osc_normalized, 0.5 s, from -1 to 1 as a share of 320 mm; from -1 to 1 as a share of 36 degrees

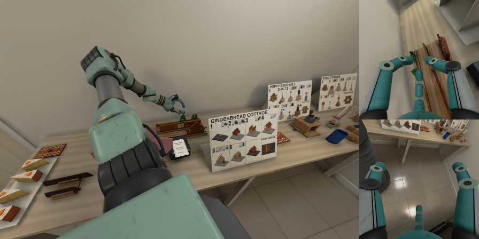R 235 -398 1253, 59 48 -65, 63 -78 0, 142, tips 0 -82 147, 71 41 147, -71 41 147. L 380 642 984, 80 -15 -58, -19 -98 -1, 30, tips 0 23 147, 20 -11 146, -20 -11 146. Base. Head 62 40. Camera 62 76 1446, 36 68 -64, 88 -47 0

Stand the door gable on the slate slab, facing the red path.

[-0.002, 0.000, 0.000, 0.000, 0.000, 0.000, -1.00, 0.000, 0.000, 0.000, 0.000, 0.000, 0.000, 0.000, 0.000, 0.000, 0.097, -0.158, -0.024, -0.008, -0.012, -0.043, 0.58, 0.000, 0.000, 0.000, 0.000, 0.000, 0.000, 0.000, 0.000, 0.000, 0.000, 0.000, 0.000, 0.000, 0.000]
